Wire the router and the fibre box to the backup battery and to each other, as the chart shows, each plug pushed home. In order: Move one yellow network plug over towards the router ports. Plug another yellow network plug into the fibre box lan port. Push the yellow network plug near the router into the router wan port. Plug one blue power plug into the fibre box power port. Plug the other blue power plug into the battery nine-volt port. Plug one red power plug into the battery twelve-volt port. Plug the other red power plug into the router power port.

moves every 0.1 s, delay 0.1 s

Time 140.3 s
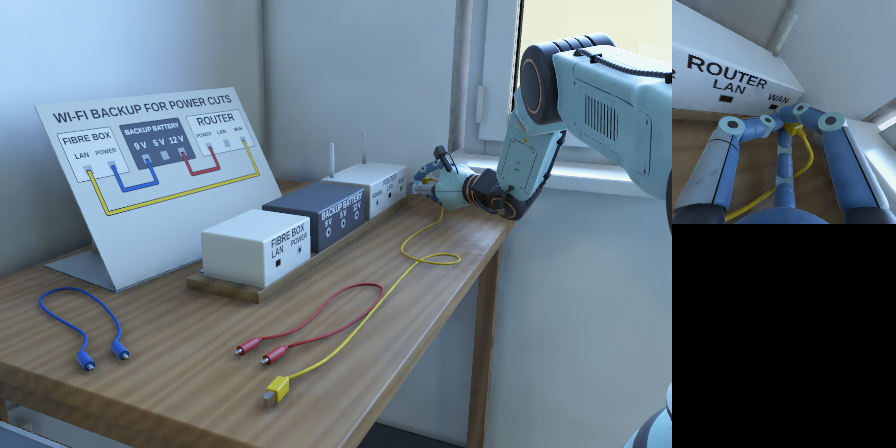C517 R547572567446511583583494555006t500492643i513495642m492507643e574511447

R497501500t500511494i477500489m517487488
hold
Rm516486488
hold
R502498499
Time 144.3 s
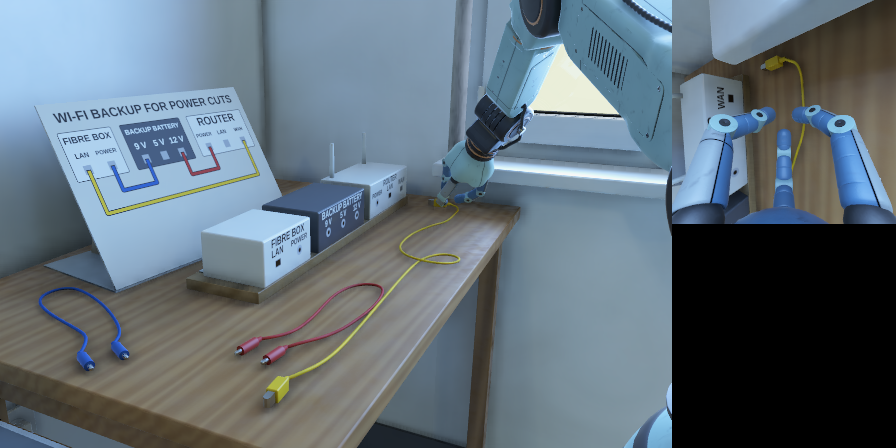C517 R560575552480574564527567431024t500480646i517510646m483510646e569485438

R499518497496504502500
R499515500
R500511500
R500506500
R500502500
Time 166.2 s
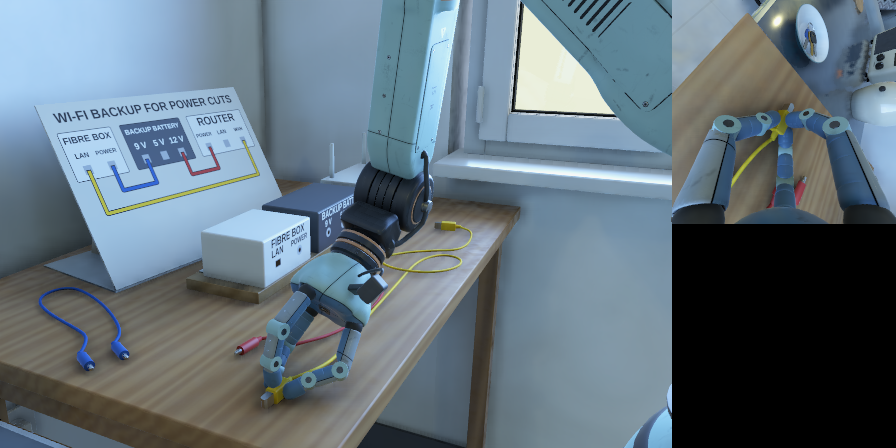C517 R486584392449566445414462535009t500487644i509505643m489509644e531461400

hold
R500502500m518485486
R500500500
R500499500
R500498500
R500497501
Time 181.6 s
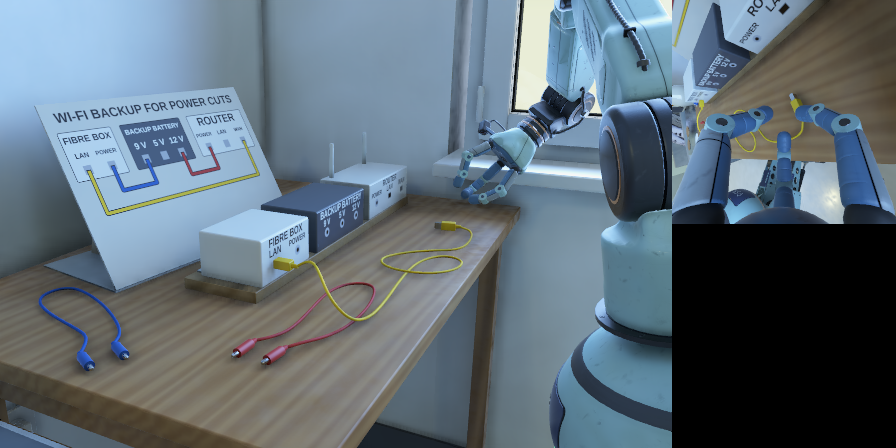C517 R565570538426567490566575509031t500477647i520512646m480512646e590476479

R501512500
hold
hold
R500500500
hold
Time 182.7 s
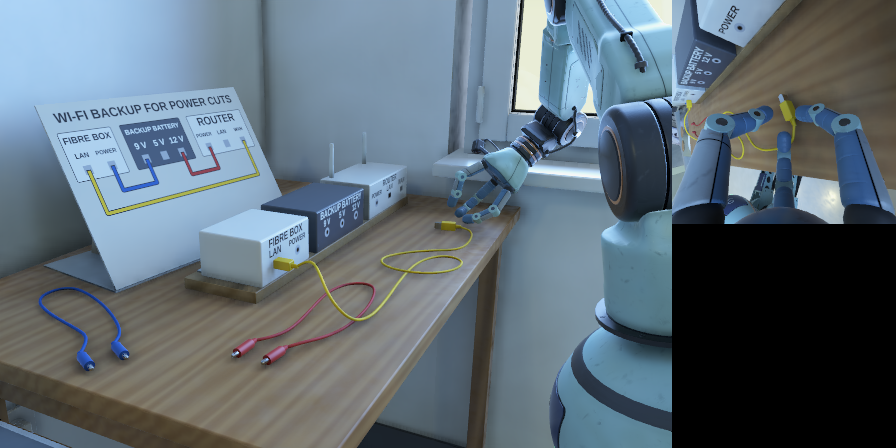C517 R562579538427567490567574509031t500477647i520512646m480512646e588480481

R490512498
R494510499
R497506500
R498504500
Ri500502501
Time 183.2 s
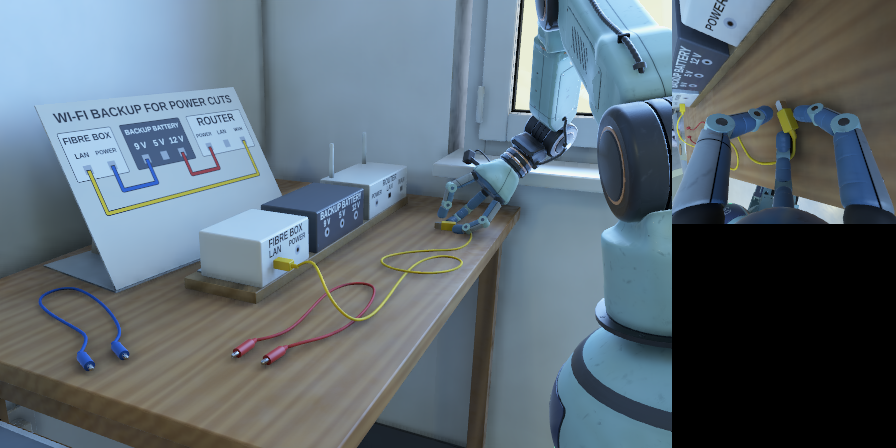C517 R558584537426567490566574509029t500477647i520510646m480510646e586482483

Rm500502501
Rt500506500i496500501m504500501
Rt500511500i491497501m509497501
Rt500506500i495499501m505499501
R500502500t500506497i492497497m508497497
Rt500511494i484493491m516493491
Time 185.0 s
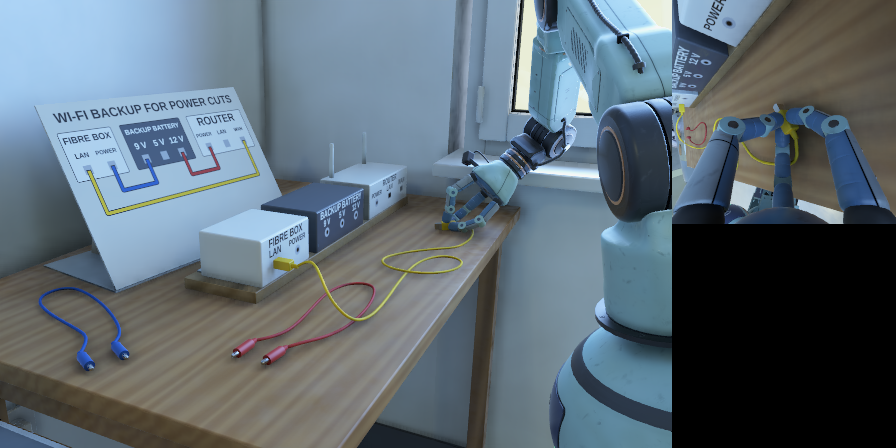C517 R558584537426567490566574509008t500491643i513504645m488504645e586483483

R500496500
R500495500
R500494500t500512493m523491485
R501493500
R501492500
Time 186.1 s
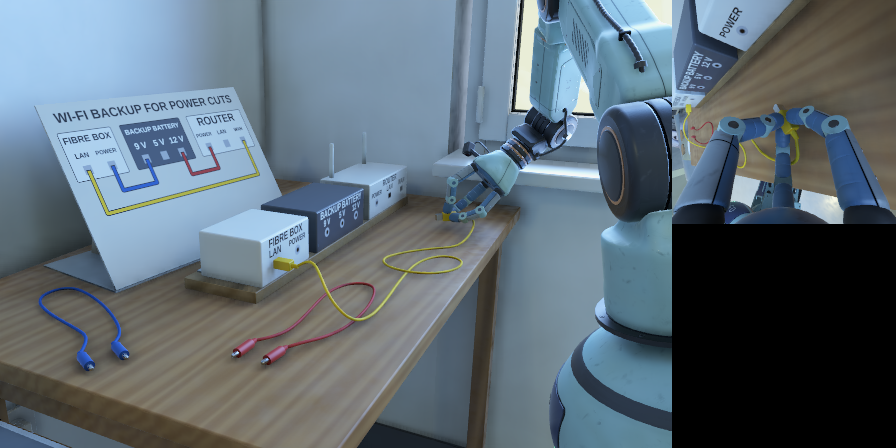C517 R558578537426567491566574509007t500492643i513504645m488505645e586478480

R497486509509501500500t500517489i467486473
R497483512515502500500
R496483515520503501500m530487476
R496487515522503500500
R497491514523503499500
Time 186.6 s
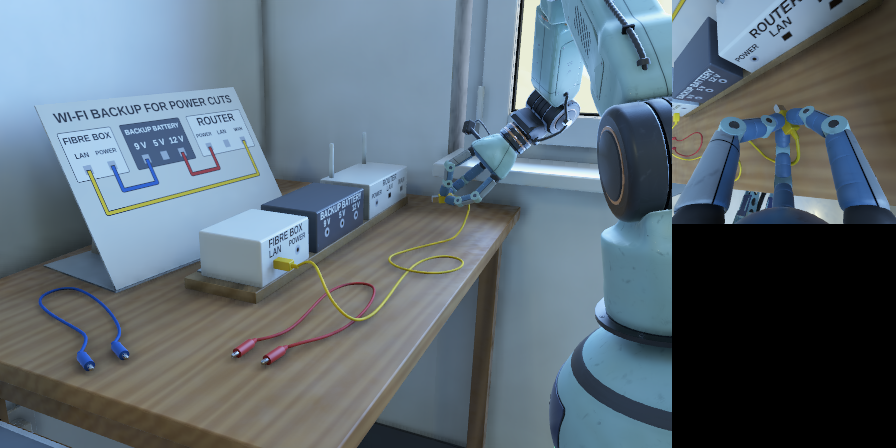C517 R556571543426567508567571523006t500492643i512504645m489505644e584471476

R497494513524504499500
R498498512524504498500i466487472
R499500511524504498500
R499501511524504498500
R498503511523504497500
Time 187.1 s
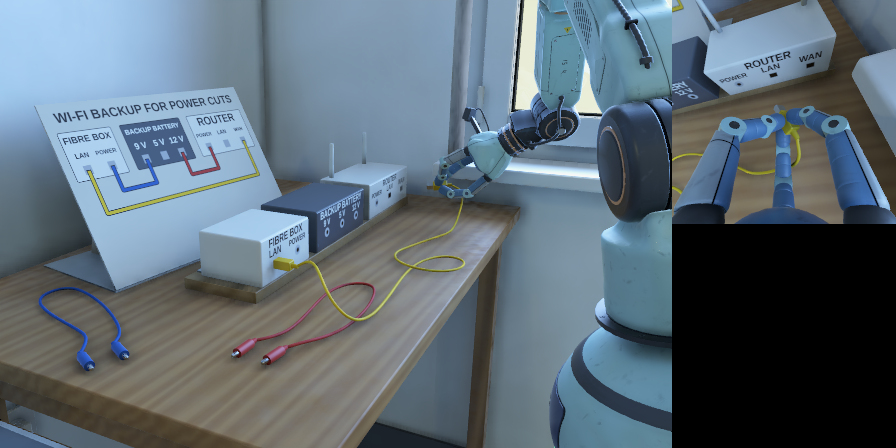C517 R555568551429557542571553547006t500493643i512505645m489505644e581466472

R497504511523504496500t501515490
R497504512524504496500
R497505512524504496500
R497507513524505496500t500519487i468484474m529484476
R497508513523506496500
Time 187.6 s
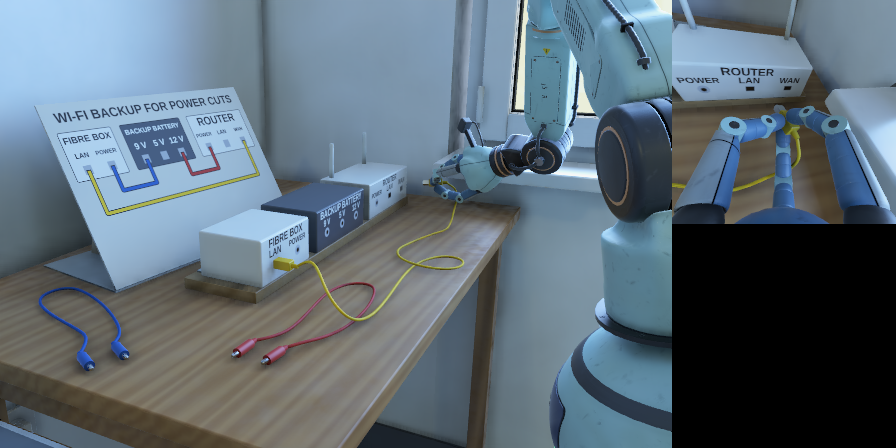C517 R554569558437537568577524559006t500493643i512504645m489505644e578471475

R495509513521506496500
R493509513519505496500
R491508512514504497500
R490508509509503498500
R491505506505501499500
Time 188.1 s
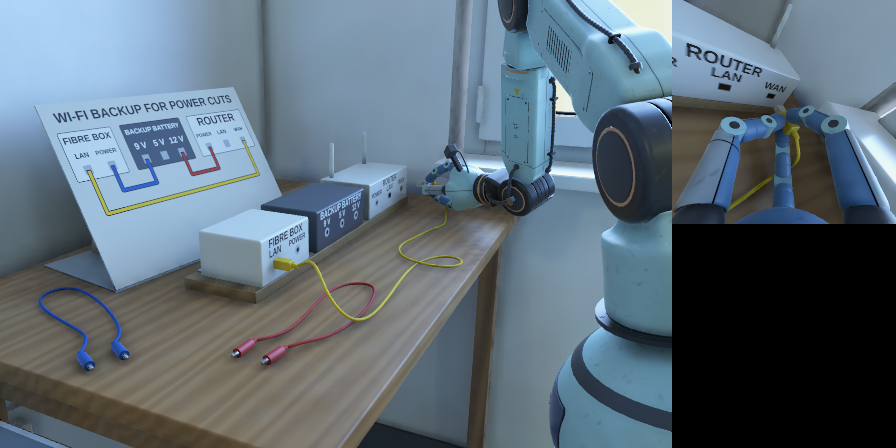C517 R551573566446514583584497555006t500493643i513504645m489504644e573484483

R493503504
R496501502
R498500501
hold
hold
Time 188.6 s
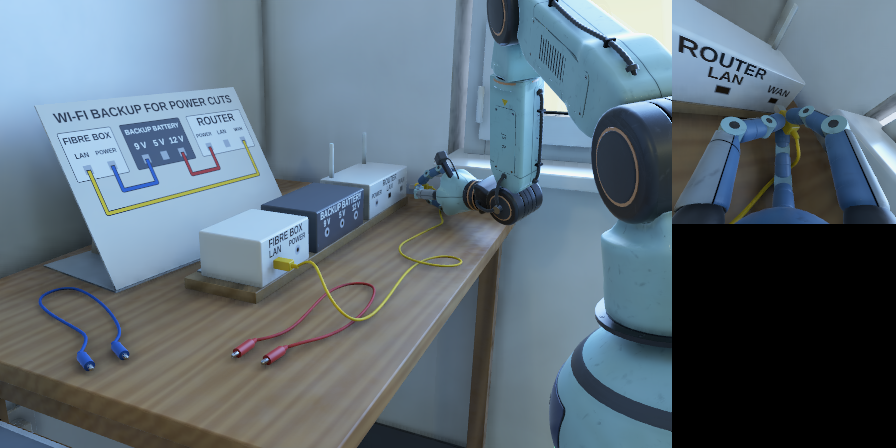C517 R548574568447511584584494554006t500493643i513504645m489504644e571488484

R498502501501502500500
R495503503501504500500
R492504504501505501500
R491505505501505501500
R492504504501504500500
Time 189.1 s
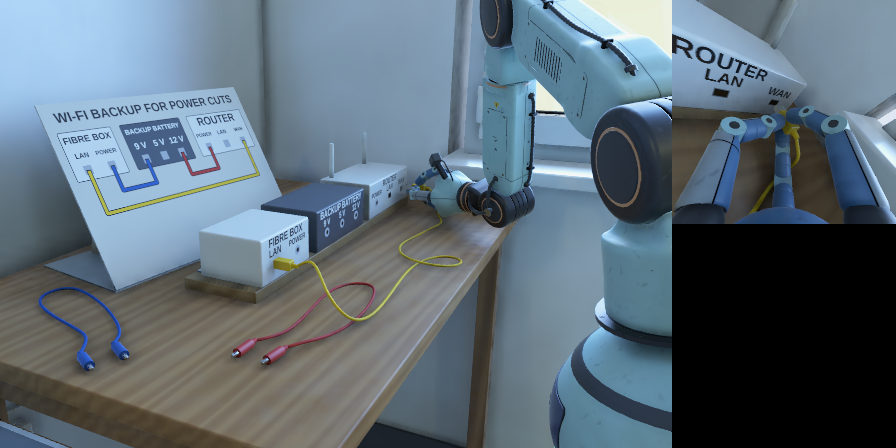C517 R546575569451509587587494550006t500493643i513504645m489504644e568489484

R494501503500502500500
R494500503
R495500503
R497501502
R497500502
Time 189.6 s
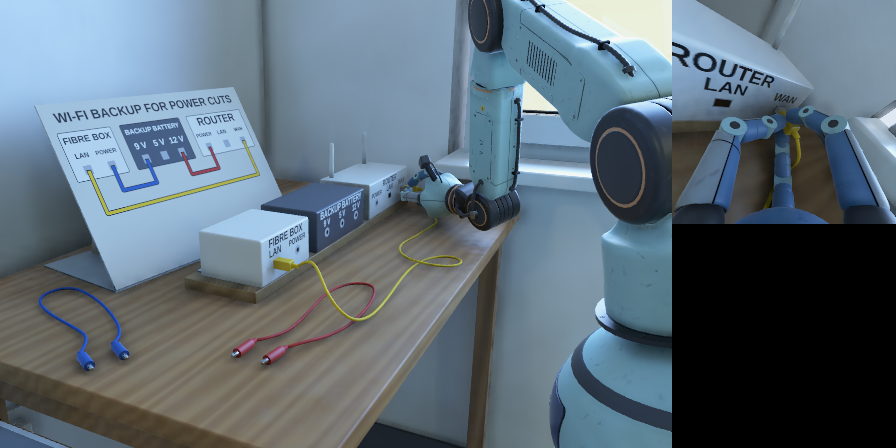C517 R543576571454509588588494547005t500494642i512504645m489504644e564490484

hold
hold
R498500502500498500500
R498501503500497500500
R497501503
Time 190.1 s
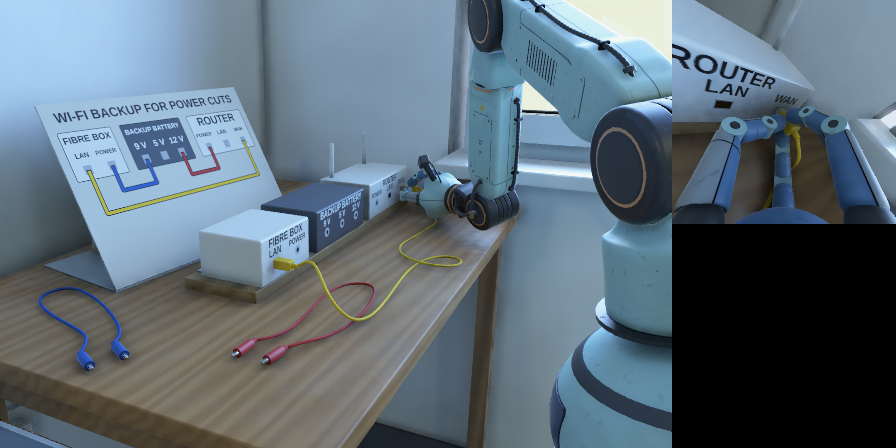C517 R542576571453509588588494547005t500494642i512504645m489504644e564491484

R495500504
R488500508
R483500510
R489500507
R498500501
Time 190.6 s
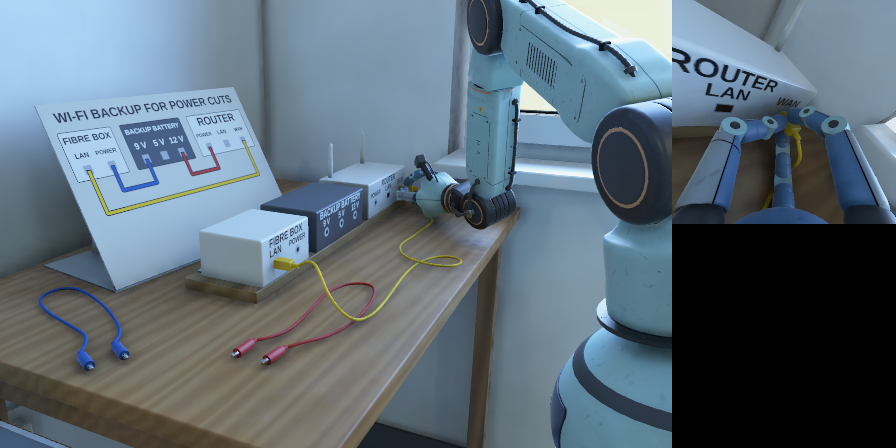C517 R540576573452509587587494548004t500495641i512505645m489505644e563492484

R502500499
hold
hold
R501500499t500514491i471486478m527487480
R502499498t500504498i483493490m515494491
R503497496t500491503i499502499m500503500
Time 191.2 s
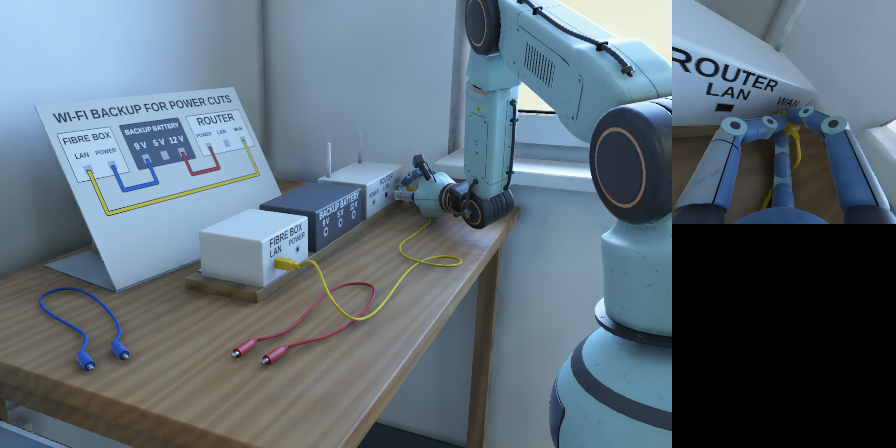C517 R540576573452509587587494549005t500494642i512504645m489504644e563491484

R504496493t500486504i505506501m494506502
R504495492t500486504i506507501m495507502
R504496493t500492503m496507502
Rt500498501i502502501
R501499499m500503500
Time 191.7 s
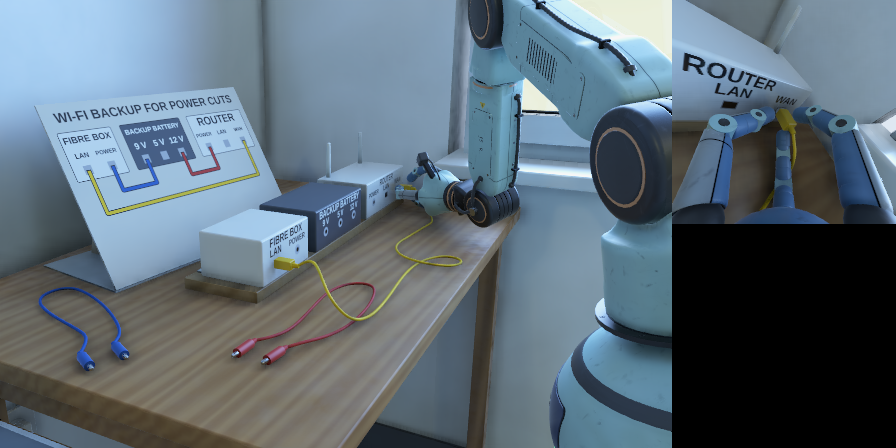C517 R541575570452509587587494549027t500479647i518511646m481511647e564489483

Ri499499500m501502499
Rt500501500m502501499
hold
R501500500500498500500m502500500
R503500500499495500500m502499500
R505500501497492500500m502499499
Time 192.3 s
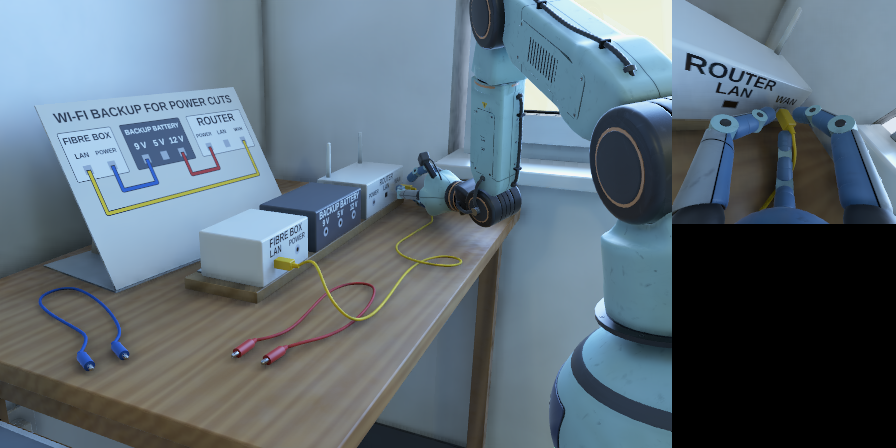C517 R541575570450509586586494551026t500480647i517510647m481512647e565489483

R505500501497490499500m503498499
R506500501497489499500
R507501501496488499500
R507501501496487499500
R507501501496488499500t500501500m501500500
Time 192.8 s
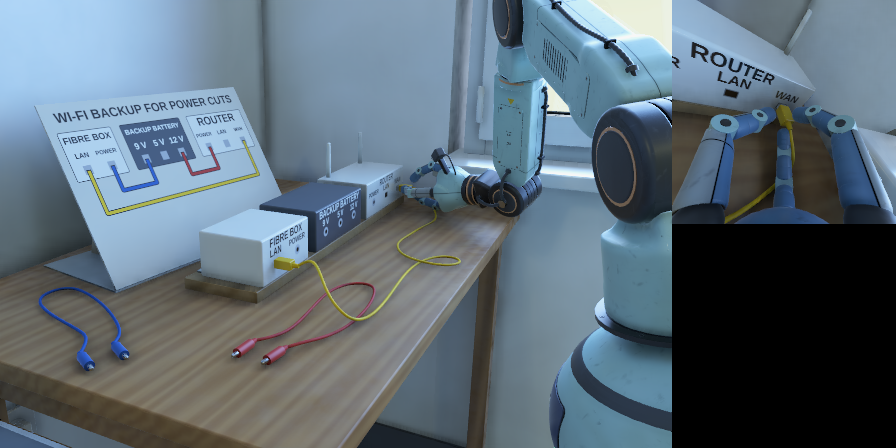C517 R544575570434515574574497567023t500480647i517510646m484509646e573489485

R507501501496488499500
R507500501496489499500
R506500501497491499500m500501500
R504501501498494500500
R502500501499497500500m499502500
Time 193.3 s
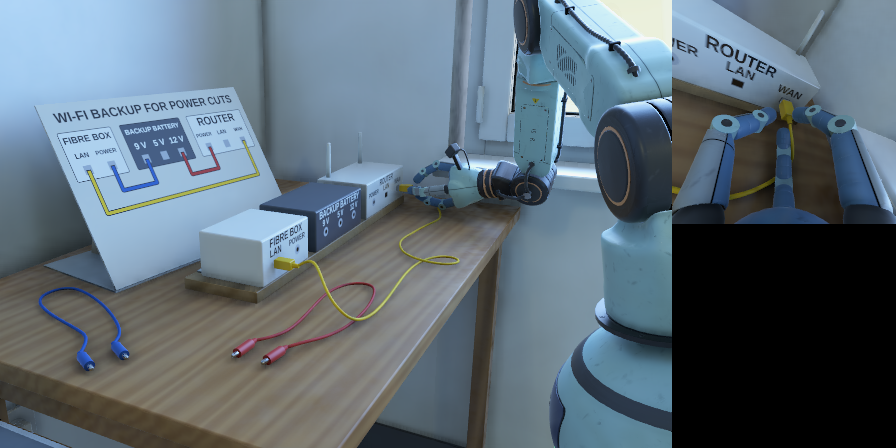C517 R546575570422520559560500580022t500481647i517510646m485508646e581491487

hold
Rm499502501
Rt500506500i496498500m503499501
hold
Rt500506500i496498500m505498500
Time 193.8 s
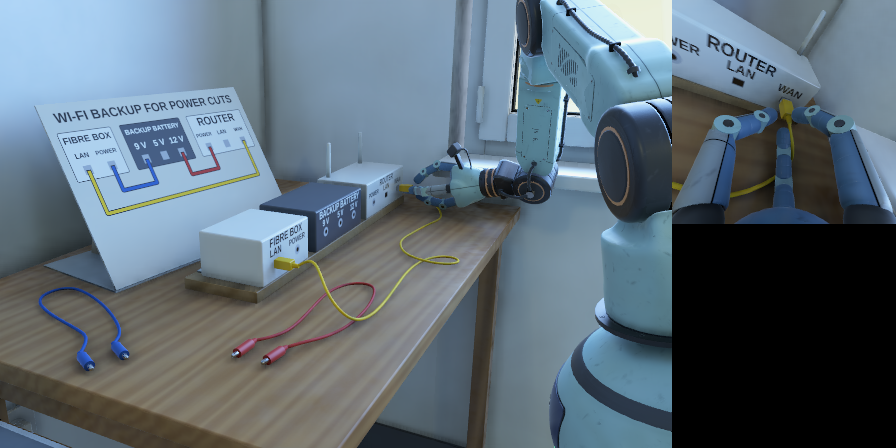C517 R547575571421521557558501581018t500484647i516509647m485508647e582492487

R500500500t500506500i496497500m505497500
Rt500506500i496497500m506497500
Rt500506500i496497500m506497499
Rt500506500i495497500m507497499
Rt500506500i495498500m507497499
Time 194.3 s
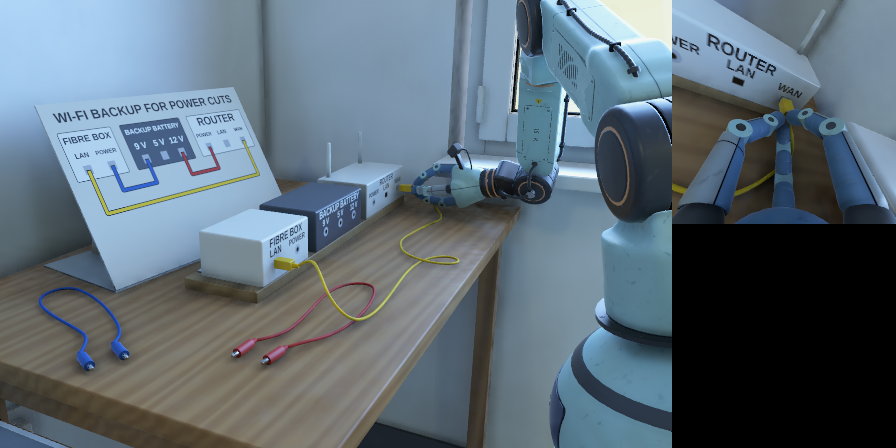C517 R547576571421521557559501581004t500493647i510505647m490505648e582492487

Rt500506500i495497500m507497499
Rt500505499i494496499m508496498
Rt500505498i493496499m509495498
Ri492495498
R499501501t500511494i488493493m514492492
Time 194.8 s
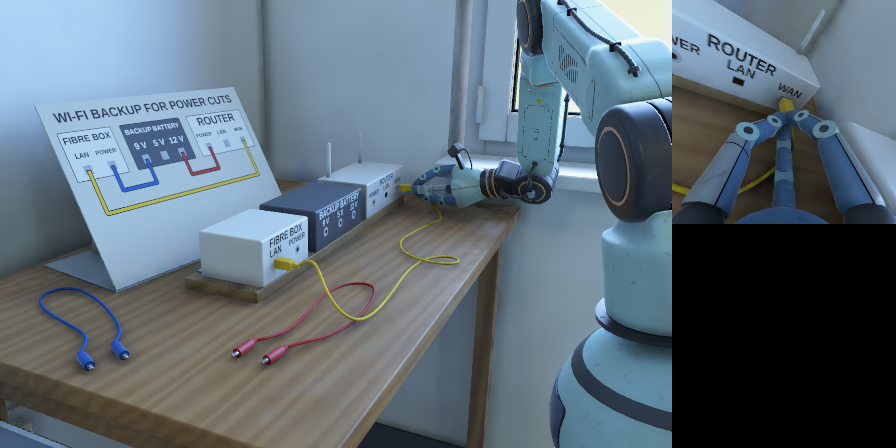C517 R547575570421521557559501581000t500495649i507505650m492504650e582492487

R499501502t500520488i477486483m525486481
R499501502t500529480i467481470m535480468
Rt500531478i465479467m537479465
R499502501t500530478
hold
hold
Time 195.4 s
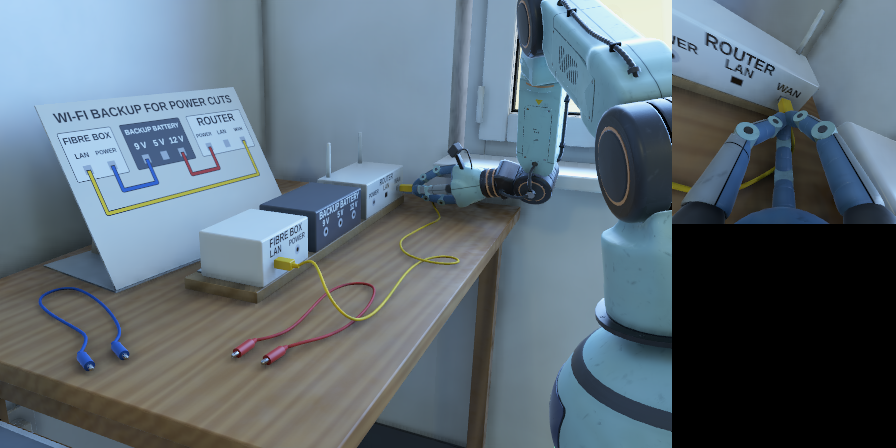C517 R547575571421520557559500581000t500497648i506504649m493503649e582492487

hold
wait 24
R498501498
R495501496
R488501501t500529479
R482500506i466479467
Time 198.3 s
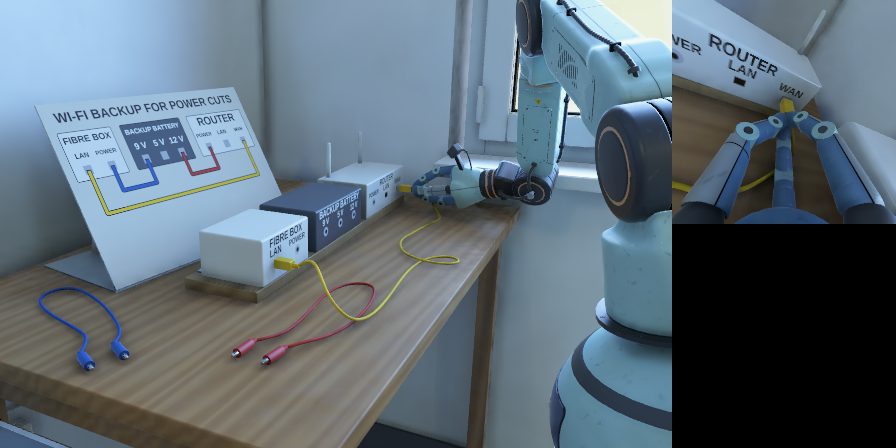C517 R546576570421520558559501581000t500497648i506505649m493503649e582492487

R489500504
R500502500i469477470
R503502499
Rm536479466
Rt500498499i501496499m502499498
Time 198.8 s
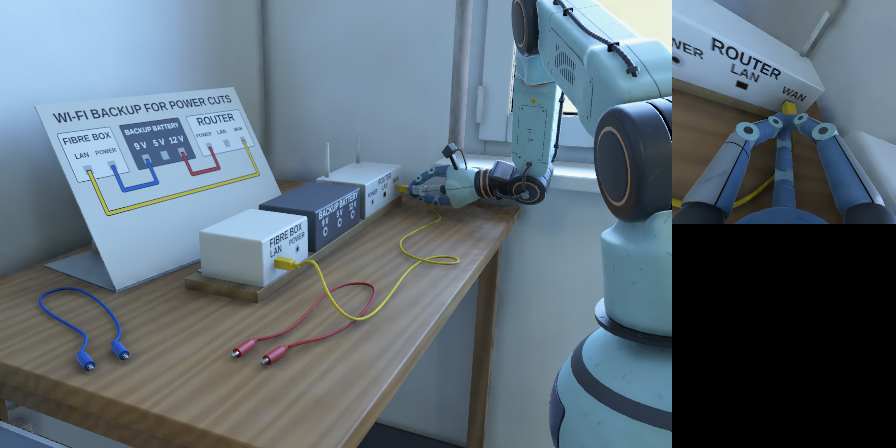C517 R544576570421521557558501581000t500497648i503506647m494503649e580492487

Ri501497499m502500498
hold
Rt500503497i495496497m507498496
Rt500504497
Rt500505497i494496496m508497495
R501500500t500503498i495497497m506498496
R502500499t500499499i499499498m502500498
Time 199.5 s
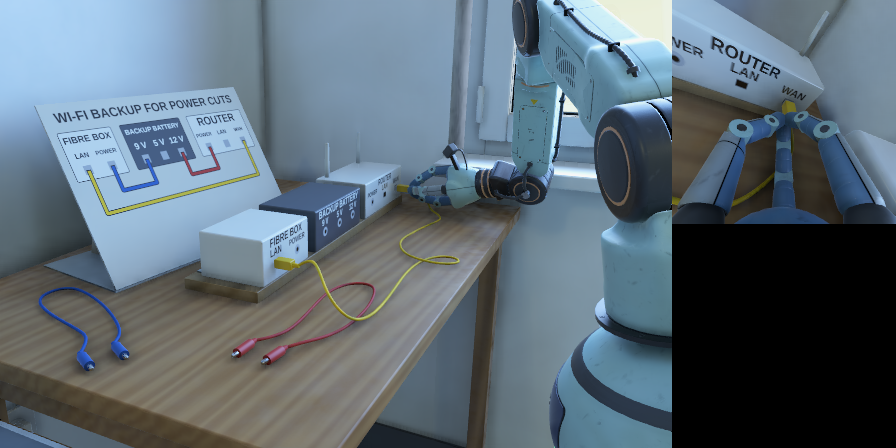C517 R545576570421521557558500581000t500494647i506505647m493504648e581492487

R502500499t500492500i506503500m495504499
R502500499t500490500i508504500m494505499
R501500500t500490500i509505500m492505500
R501500502i506503500
R501500503
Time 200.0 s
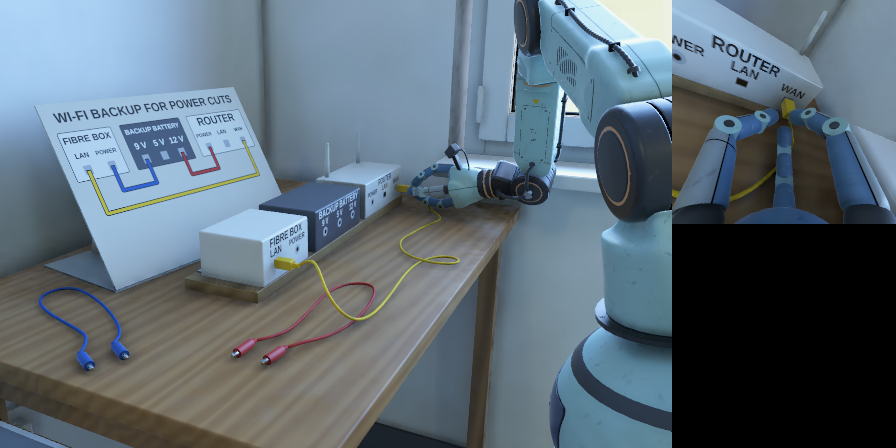C517 R546576570421521557559500581017t500483646i513509647m486508647e581492487

R502501504
R502501503
Rt500501501i500499500
hold
Rm499504501
hold
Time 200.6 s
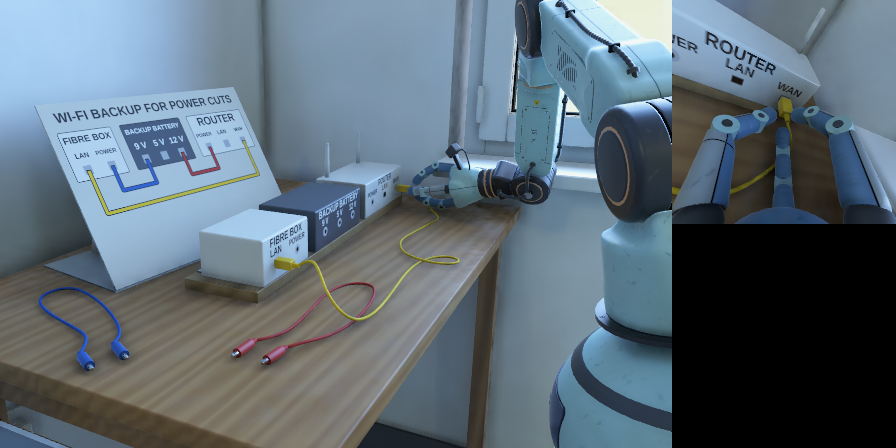C517 R546576571421521557558501581019t500482647i515509647m485507646e582492487

hold
Rm498504501
hold
hold
hold
Rm499504500
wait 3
Rm500503501
Rm500502501
Rm501502501
hold
hold
R500501503m501501500
R501502505
R501502504
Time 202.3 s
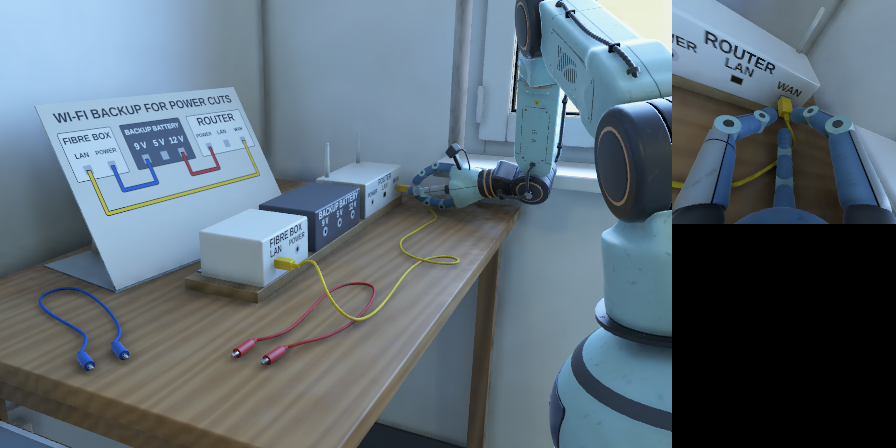C517 R546576572421521557558501581020t500482647i515509647m484510647e582493487

hold
hold
Rt500506499i496497500m504499500
Rm504498500
Rt500506500i495497500m504498500
R499500500t500504500i495497500m505497500
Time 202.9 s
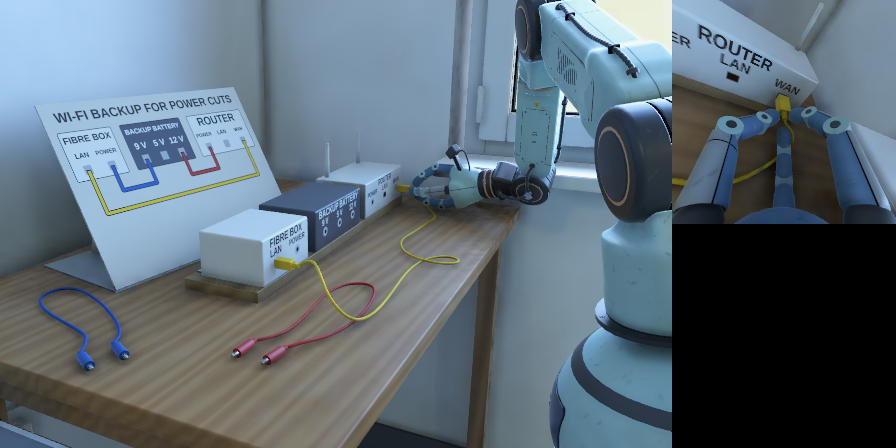C517 R547577573421521557559501581013t500487646i513507647m487508647e582494488

Rt500504500i495498500m505497500
Rt500505500i495497500m505497500
Rt500505500i499500499m506497499
Rt500501500m507497499
Rt500502499i496498498m504498498
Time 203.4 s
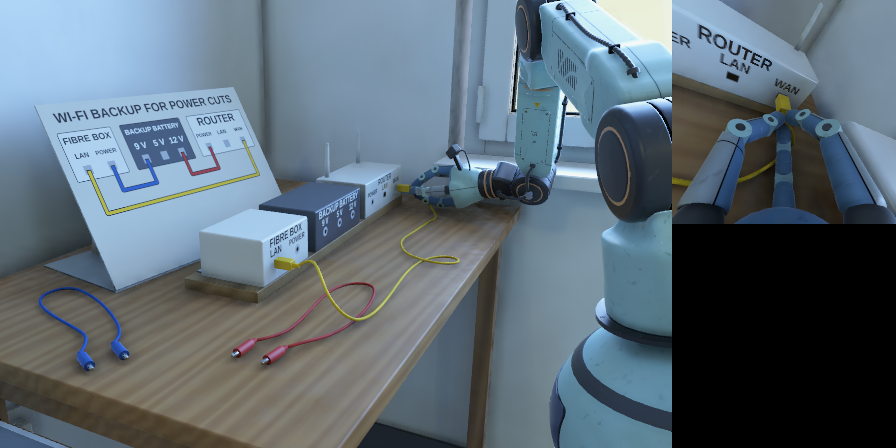C517 R547576573421521557559501581003t500493647i509505648m490505648e582494488

Rt500507496i489494495m509494494
hold
hold
Rt500506497
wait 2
R498500500
R497500500
R497500499
R497500499
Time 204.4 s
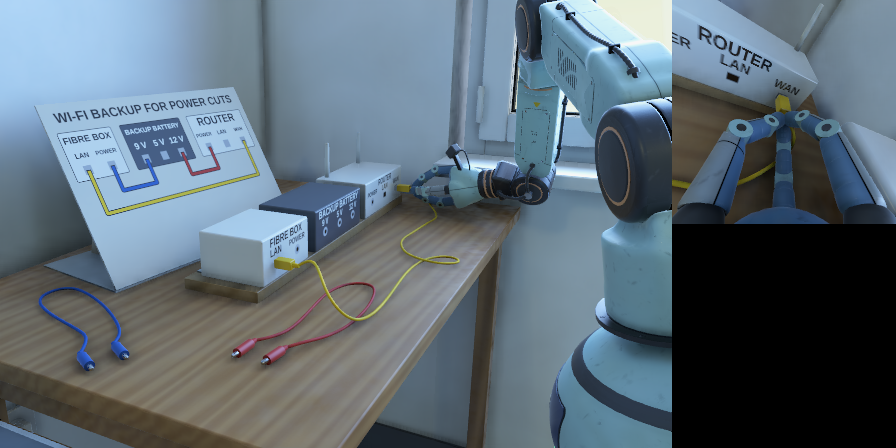C517 R547576573421521557559501581000t500493647i507504647m492504647e582494488

hold
R497500500
hold
hold
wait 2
R497501500
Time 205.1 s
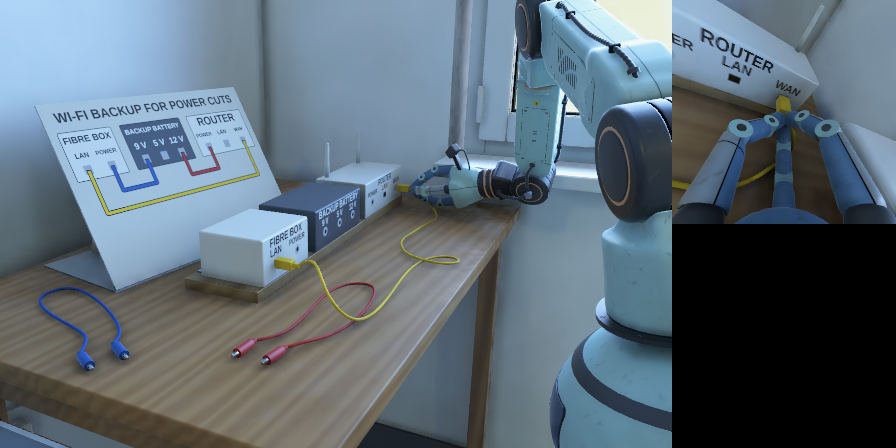C517 R546576572421521557559501581000t500494646i507504647m492504647e582493487

R496502500
R488502504
R483501507
R490500504
R500500499
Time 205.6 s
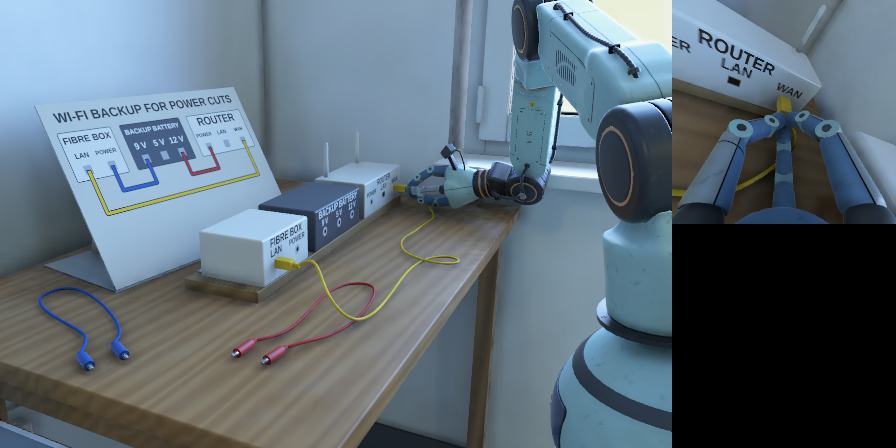C517 R544576573421521557559501581000t500494646i506505646m491505647e580494488

R502501498
hold
Ri492494495m511495494
Rt500505497i491494494
Rt500506497i490493494m512494493
Rt500503498i493495496m509496495
Rt500498500i499498498m504499498
Rt500494501i502500500m500501500
R500500500t500494501i503501500
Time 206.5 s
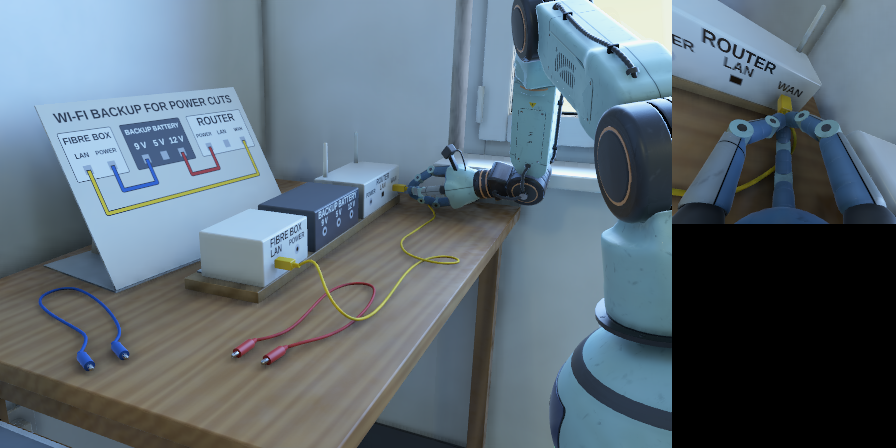C517 R544577573421520557559500581000t500495646i507505647m491504647e581494488

Rm500501499
Rt500497500i504501500m499502499
Ri503501500m498502499
R501500500t500496500i504502500m497503499
Ri502502500m497503499
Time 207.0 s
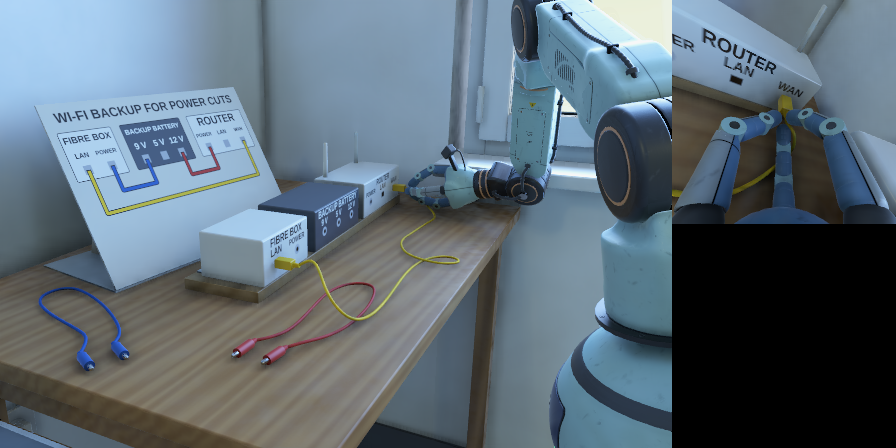C517 R544577573421521557558501581009t500488646i511506647m489506647e581494488

R501500499
Rm498502500
Rt500498500i502501500m496503500
R501500499m496503501
R502499498t500496500i504502500m494504501
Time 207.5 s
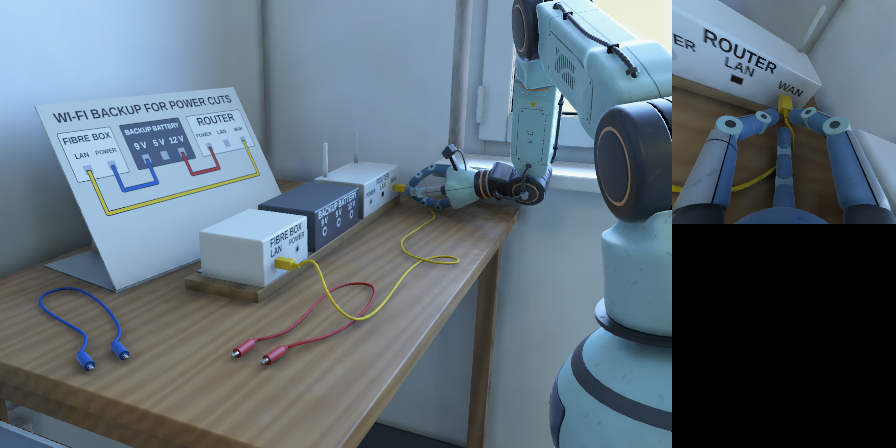C517 R545576572421521557558500581016t500484646i513508647m486508645e581493487

R504498496
R506497493t500495500i504502500m493504501
R509495489
R512493485t500497500i503502500
R511493487m501499500
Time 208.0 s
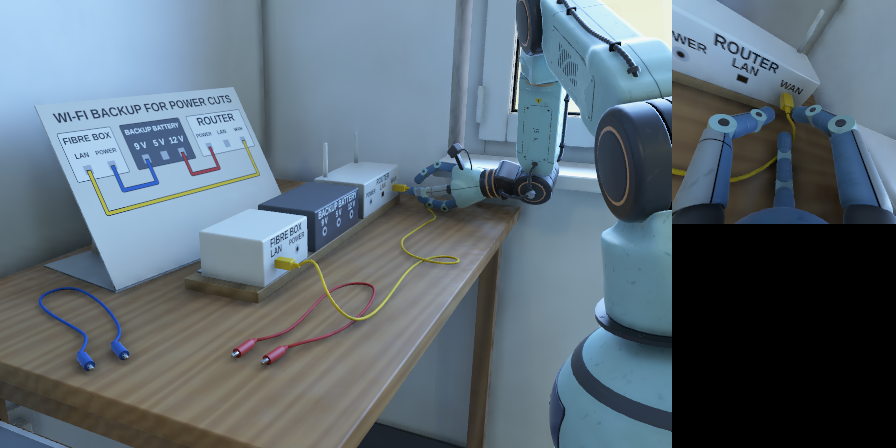C517 R548575568421521557559500581030t500478646i518510647m478513647e583489486

R509495490
R504497495
hold
Rm501499500
hold
Rt500499500i501500500
